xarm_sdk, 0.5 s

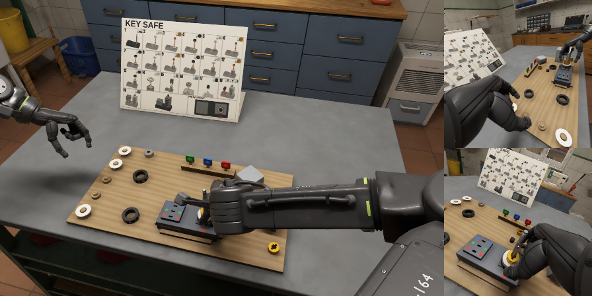R 451 -44 90, 0 38 -93, 100 -1 0, 31, tips 13 9 105, 12 69 105, 6 37 62, -8 34 55, -18 33 50. L 509 296 140, -32 -42 -85, -79 62 0, 28, tips 12 -12 104, 13 -67 106, 5 -37 62, -8 -34 55, -18 -33 50. Base. Camera 82 -174 638, 70 18 -69, 24 -97 -1
right.set_servo_cartesian([450.9, -44.3, 89.5, -179.8, -22.2, 89.4])
right.set_gripper_position(331)
right.move_thumb(12.7, 9.0, 104.8)
right.move_index(12.2, 69.2, 105.1)
right.move_middle(5.6, 36.9, 61.9)
right.move_ring(-8.4, 33.8, 55.1)
right.move_little(-18.0, 33.0, 49.7)
left.set_servo_cartesian([508.9, 296.4, 140.1, -179.8, -31.9, -128.1])
left.set_gripper_position(292)
left.move_thumb(12.3, -11.7, 104.2)
left.move_index(12.7, -67.2, 105.7)
left.move_middle(5.4, -36.7, 62.4)
left.move_ring(-8.2, -33.6, 55.3)
left.move_little(-17.7, -33.0, 49.7)
base.move(0.0, 0.0, 0.0)

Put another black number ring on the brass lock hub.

right.set_servo_cartesian([459.5, -47.0, 158.0, -179.3, -21.6, 101.9])
right.set_gripper_position(334)
right.move_thumb(12.9, 9.0, 104.8)
right.move_index(12.3, 69.3, 105.1)
right.move_middle(5.7, 36.9, 61.7)
right.move_little(-17.5, 33.0, 49.0)
left.set_servo_cartesian([508.8, 296.6, 140.1, -179.8, -31.9, -128.1])
left.set_gripper_position(290)
left.move_index(12.8, -67.3, 105.7)
left.move_middle(5.4, -36.4, 61.9)
left.move_ring(-8.3, -33.5, 55.3)
left.move_little(-17.4, -33.1, 49.4)
base.move(-0.2, 0.1, 0.0)
